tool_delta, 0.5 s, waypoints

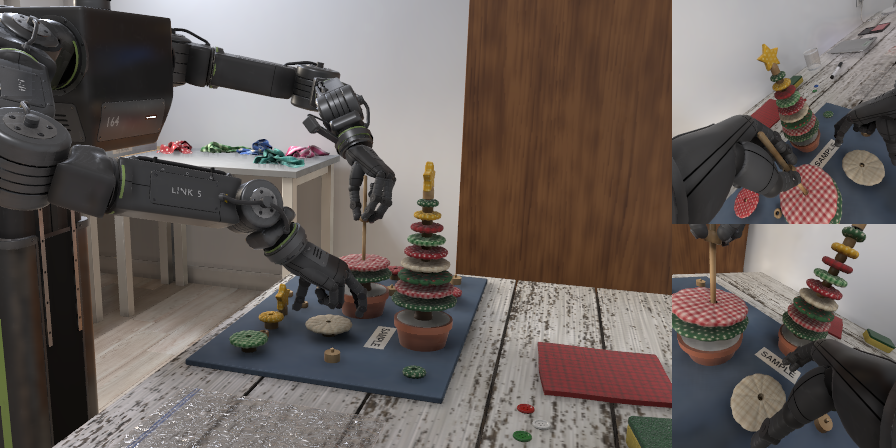R -7 348 997, 5 94 33, 99 -1 -13, 81, tips 12 -8 104, 19 86 105, 5 86 105, -8 34 56, -18 33 51. L 49 232 1116, -16 95 -25, -80 3 60, 8, tips 14 -28 105, 20 -46 105, 6 -50 106, -8 -35 50, -18 -34 45. Base. Camera 409, 0 22 98, 100 -1 0

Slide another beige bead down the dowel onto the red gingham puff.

R499500500500500500500t500499500i500500500m500501499r500501500l500500499 L482502558500502500492t498495498i500501501m500505498r500500501l500500500 B500500500
